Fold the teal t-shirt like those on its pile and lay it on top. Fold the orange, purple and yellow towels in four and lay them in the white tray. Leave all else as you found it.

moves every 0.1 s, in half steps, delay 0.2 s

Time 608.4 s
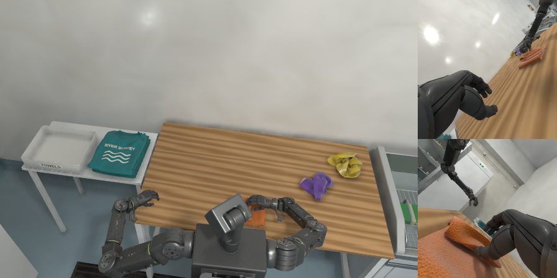C545 R570896512427567510433426509034t513516605i518562605m503563605r489563602l477564592e628846447 L442877507546582535435558450024t512479604i518442605m503442605r489442602l477440592e408851409

R526492494
R527490492
R529488493
R532486492
R531486493
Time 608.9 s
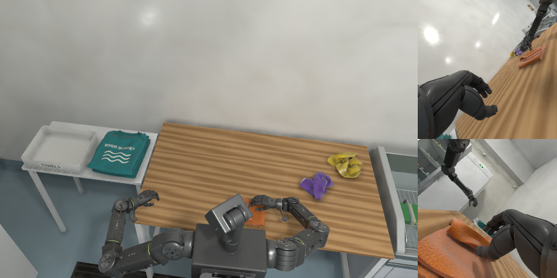C545 R576895511427567510433426509034t513516605i518563605m503563605r489563602l477564592e630845445 L442877507546582535435558450024t512479604i518442605m503442605r489442602l477440592e408851409

R532486492
R532486492
R529488493
R520490493
hold
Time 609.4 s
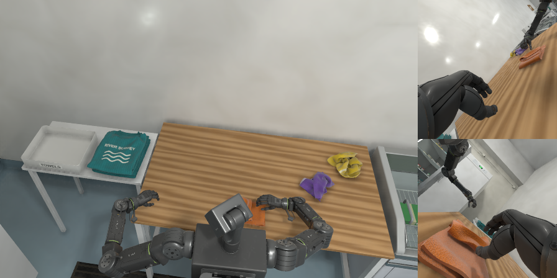C545 R583892510427567510433426509034t513516605i518563605m503563605r489563602l477564592e633843444 L442877507546582535435558450024t512479604i518442605m503442605r489442602l477440592e408851409

hold
hold
hold
R486494496498500488500t500495500i500505500m500505500r500506500l500506500
R477488497497500475500t500489500i500511500m500511500r500511500l500511499
